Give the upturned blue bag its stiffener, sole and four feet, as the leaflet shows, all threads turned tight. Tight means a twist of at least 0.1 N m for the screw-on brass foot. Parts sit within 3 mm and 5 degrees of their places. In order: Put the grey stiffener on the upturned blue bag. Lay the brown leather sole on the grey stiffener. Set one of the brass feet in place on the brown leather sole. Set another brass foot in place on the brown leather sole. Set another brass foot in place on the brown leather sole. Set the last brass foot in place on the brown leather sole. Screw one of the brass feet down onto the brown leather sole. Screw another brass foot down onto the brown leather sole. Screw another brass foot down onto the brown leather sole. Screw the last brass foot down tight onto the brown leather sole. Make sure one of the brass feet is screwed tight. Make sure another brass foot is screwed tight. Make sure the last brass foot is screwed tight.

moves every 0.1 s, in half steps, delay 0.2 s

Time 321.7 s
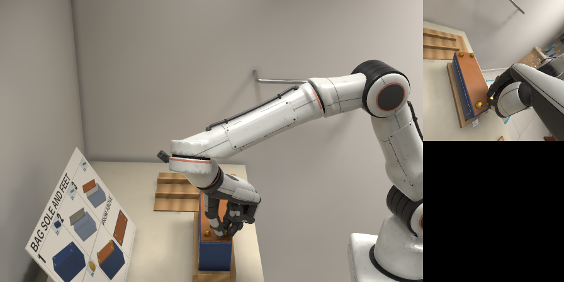C526 R513678493500600501575500567003t521555675i533579677m508578677r486558583l470558575e587581489

Rt502520493i499491497
R502504501t501510497i499496499m500495498r500501500l500500501
R502502501t500499500i499500500m500501500r500499501
R502500501499472502500i499501500
R503498499500424500500t500499500i500502500m500502500
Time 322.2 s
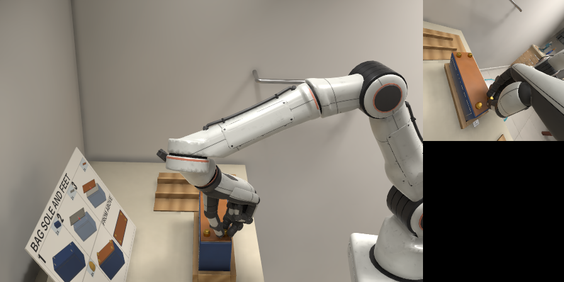C526 R513678494500600500577499563004t521554675i533580677m508578677r486560580l469559573e586581489

R504496500500392500500t500498500i500502500m500503500
R503498499502386501500
R503496499501384503500i500501499m500503500
R505496498501390503500t500499499m500501500
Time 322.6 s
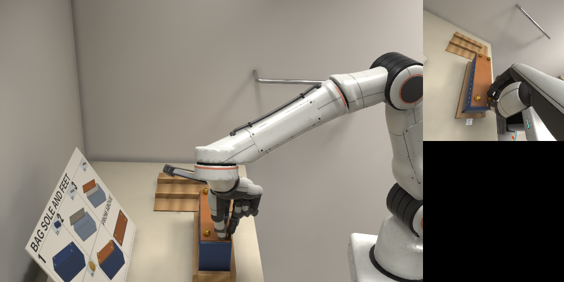C526 R513678494501600500528500596009t521551675i533583678m508581677r486559581l469559574e597576489

R504496500501398503500t500501502i501497501m501502501r500499513l501496511
R503496502501400503500t500501501i501499501
R503498504499410502500i500503501r500499510
R503500502499446502500t500505500
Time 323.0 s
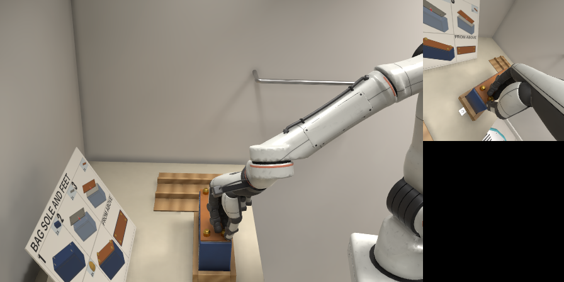C526 R514678493501600501448500585011t521550676i534583678m508583678r486557588l469556579e621570495

R501504503498488503500
R497504501498540503500
R497502501499580502500t501504498i500497499m500497499
R496502500500602500500t503514495i499491498m500492497r500501497l501501497
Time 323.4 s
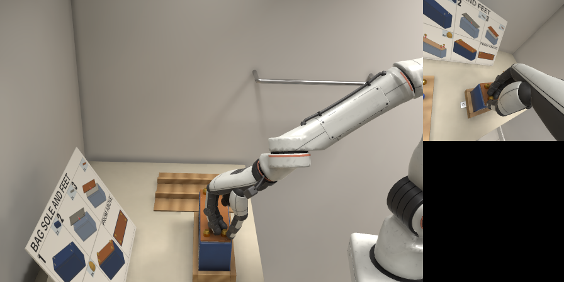C526 R514679494500600500425500566011t521553677i533586678m509584678r486557594l469555585e633569499

R494502499500610500500t506524491i498487496m499488495r500500496l501501496
R494502499498614499500t509527490i498486495m499490495r500500496
R495504502498616499500t512526491i497486495m499493497r500500496l501501496
R495504504498620499500t510517494i498490497m500496498r500500496
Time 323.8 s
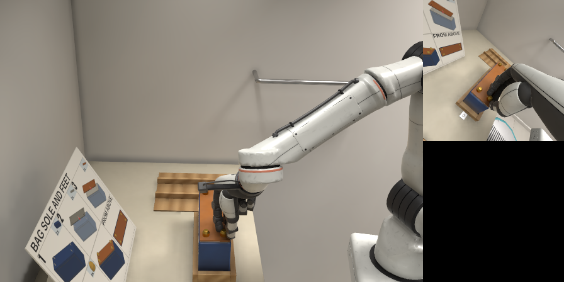C526 R514678493499600500490500599000t514559674i534583678m508576675r486557591l470556581e615571493

R495504504498620499500t510512496i498493498m500498499r500500496l501501497
R497504505498600499500t505507498i499497499m500499500r500500499l500500499
R497502505499552497500t501501500i500500499m500499500r500500502l500499502
R500500504499494497500t500499500i500501500m500501500
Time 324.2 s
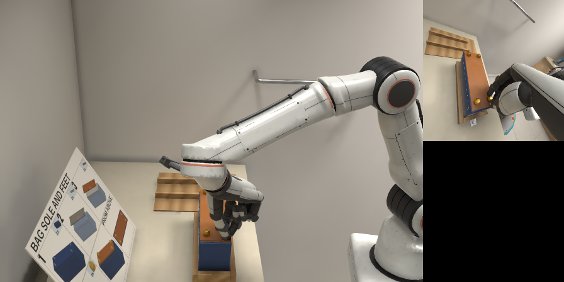C526 R513678493499600501562500579000t513559674i534581677m508576675r486557587l470557578e592579488

R503498504498434499500t501499500i500501500m500502500l500500502
R503496502500396500500t501498500i500502500m500503500
R503496499502384501500t501498500i500502500m500504501
R503496499502386501500i500502500m500503500
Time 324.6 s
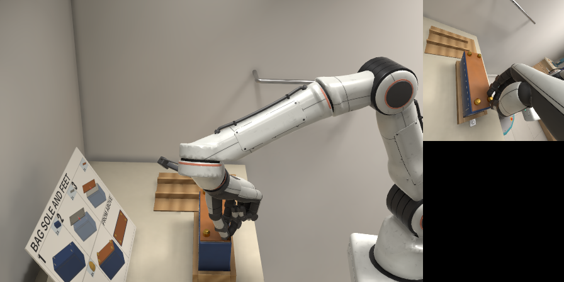C526 R513678493501600500552500585002t512556674i534583677m508577675r486557589l470556580e591579488

R504494500501392503500i500501500
R503496502501394503500t509500502i500498501m501501503r499500505l500499505
R503496502501400503500t509501502i500497501m501501503
R503496502499406502500t507496502m501500503
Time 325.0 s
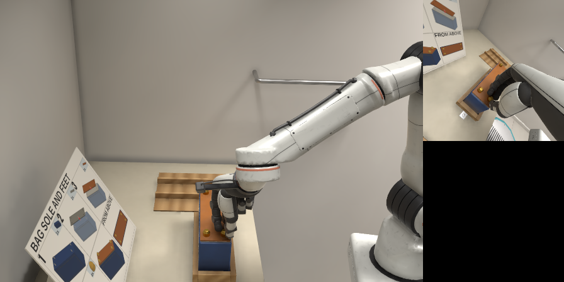C526 R513678493501600500469500595007t513555674i534585677m508581675r486557589l470556580e614571493

R501500503499436502500i500497500m500504501l501500501
R499504502498478503500t501506498i499496498m500498499r500500499l501500499
R500506500498530503500t501508498r500500497l501500497
R500504500499576502500
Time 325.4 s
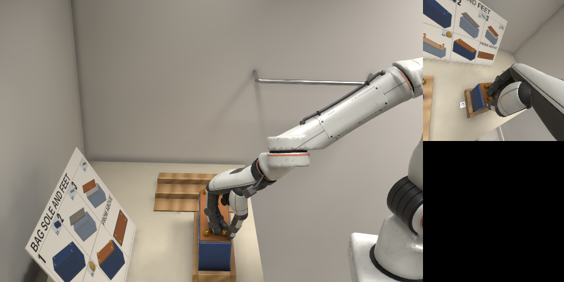C526 R514678494501600501422500563010t521552677i534583679m509582678r485557594l470556585e632569499

R496502500499598502500t503507498i499496499r500501497l500501497
R496502500500606500500t506508498i499495499r500501497l500501498
R496502500498610499500t508509498m500497499r500501497l500501498
R494502499498616499500
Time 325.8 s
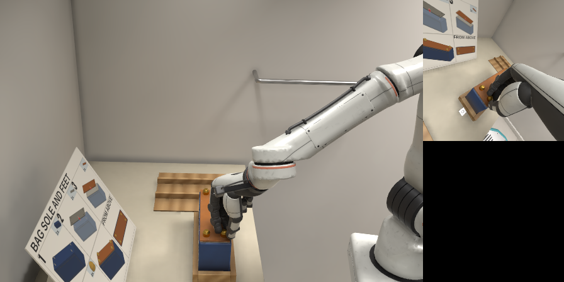C526 R514679494500600500466500594006t513554676i534583678m509580677r486558590l470556581e622570496

R493504501498620499500
R494506503498622499500t506503499i499497499m500501500r500500499l501500499
R495506504498606499500
R497506505499564497500t506503500r500500501l501500500
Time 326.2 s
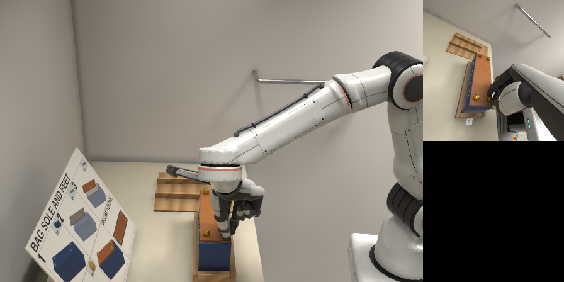C526 R514678493499600500548500588001t515557675i534582678m509578676r486558588l469557580e598576489

R497504505r500500501
hold
hold
hold
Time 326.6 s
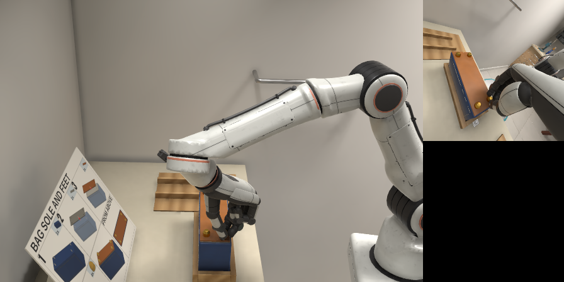C526 R513678493500600500578499563003t514557675i534582678m509579676r486558588l470557580e586581489

R500502504t504502500i500498500
R500500504500494500500t501500500i500499500
R501498503500454500500t500499500i500501500m500501500
R501496503502408501500t501499500i500502500m500502500
R503496499501386503500t501498500i500503500m500503500
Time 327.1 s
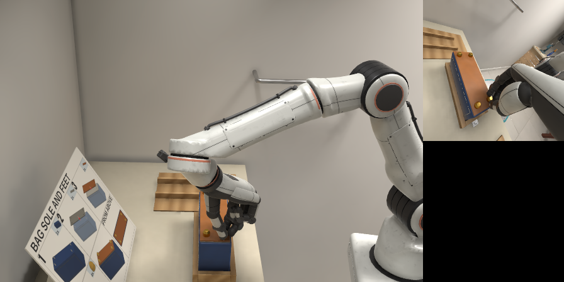C526 R513678493501600500573500568003t513556675i534582678m509579676r486558588l470557580e587581489

R503496499501386503500t501498500i500503500m500503500
R504496500502388501500t502493500i500504500m500506501r500500501l500500501
R504496500502392501500t505492501i500502500m500507501r500500503l500500502
R503496502501398503500t505494501m500504501l500500502
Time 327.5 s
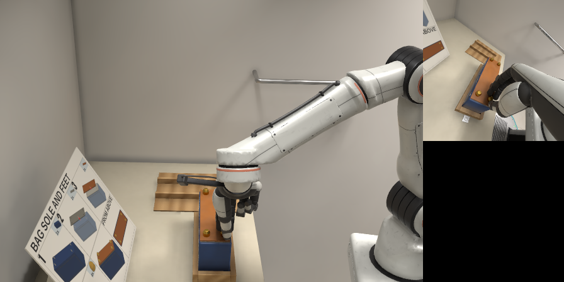C526 R513678493501600500508500600008t514553675i534585678m509581676r486558588l470557580e605573490

R503496504501402503500t504497501r500500503l500500502
R503498504501422503500r500500503l500500502
R503504502498460503500t502500500
R502506501t501506500i500495500m500496500r500499502l501499502
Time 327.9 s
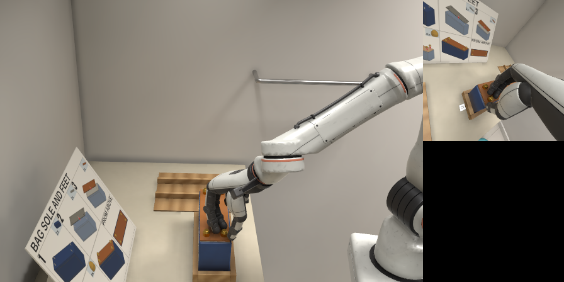C526 R514678494502600501435500576020t519546676i534587678m509587677r486558591l469557582e628569498

R501506503t501505500i500499500
Rt501505500m500496500
Rt500504500i500502500m500496500
Rt500504500m500499500
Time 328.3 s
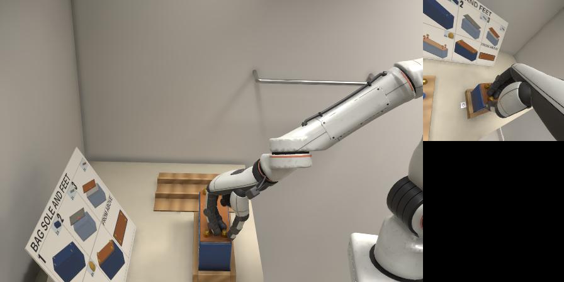C526 R514679494500600500422499562013t521550677i534585678m509584678r486557594l470556584e633569499

Rt500503499i500499500r500500499
Rt502515495i499492498m499493497r500501497l500500498
Rt503526489i498486495m499487494r500500496l501500496
Rt504531487i497485495m499485493r500500496
Rt504531487i497486495r500500496l501501496
Ri497486495r500500496l501501496
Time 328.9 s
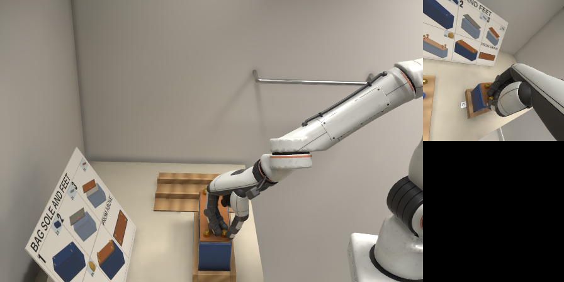C526 R514679494500600500422499562008t521553676i533583677m509582677r486557593l470556583e634569499

R499504502r500500496
R499504502500510500500r500501496l500501497
R499506502500524500500t505529488i497485495r500501496l500501497
R499508502498534499500
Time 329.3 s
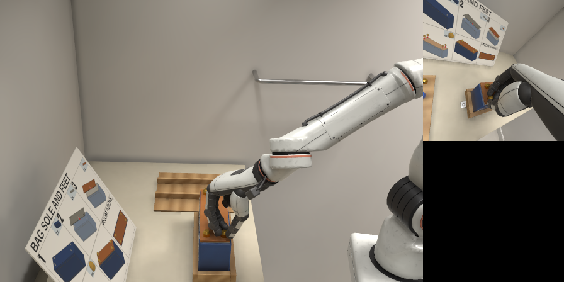C526 R514679494500600500422500562004t521555675i533582677m508579676r486557587l470557578e634569499

R499512502498538499500r499501496l500501497
R499514502498540499500
R499518502498540499500t510530488r499501497l500501498
R501518503498538499500t509529488i498487495r500502498l500501499
